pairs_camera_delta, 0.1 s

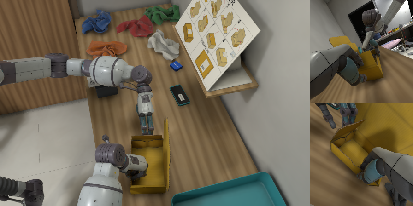R -97 305 1290, -20 65 73, 95 -7 32, 0, tips 26 48 153, 29 66 153, 6 61 152. L -46 124 1372, 2 93 36, -26 -34 90, 35, tips 21 -31 153, 30 -86 155, 6 -86 154. Base. Camera 1239, 0 -63 -78

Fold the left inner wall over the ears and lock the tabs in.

R: position x=+0 y=+10 z=+7 rotation rx=-0.5 ry=-0.4 rz=+0.5 thumb thumb_x=+0 thumb_y=+33 thumb_z=-15 index index_x=+0 index_y=-17 index_z=-7 middle middle_x=+0 middle_y=-6 middle_z=-3 | L: position x=+2 y=+1 z=+1 rotation rx=+0.0 ry=-0.1 rz=+0.0 thumb thumb_x=+0 thumb_y=+0 thumb_z=+0 index index_x=-1 index_y=+0 index_z=+0 middle middle_x=+0 middle_y=+0 middle_z=+0
